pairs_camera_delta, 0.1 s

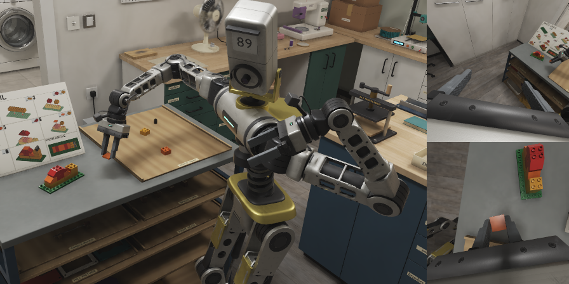R -390 42 1733, -24 96 15, -88 -28 38, 31. L 94 22 1096, -89 40 22, 7 -35 93, 110. Base. Camera 985, 7 -88 -47

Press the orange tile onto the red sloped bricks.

R: position x=-51 y=+3 z=-21 rotation rx=-0.1 ry=+1.8 rz=+0.9 grip=-10 | base forward=+0 left=+0 turn_left=+0.0
